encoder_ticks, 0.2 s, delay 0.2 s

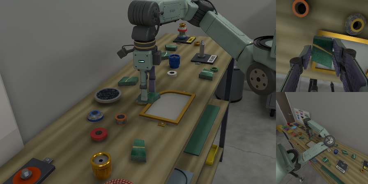R joints 28 111 -69 115 -62 98 75, 545 228 96, 1 1 -100, 32 -95 -1, 40. Torso joints 589. Base. Camera 114 868 526, 51 -71 -49, -83 -56 -6
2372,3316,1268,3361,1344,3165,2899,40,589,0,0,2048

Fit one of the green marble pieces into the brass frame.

2416,3293,1253,3428,1332,3137,2935,34,589,0,0,2048
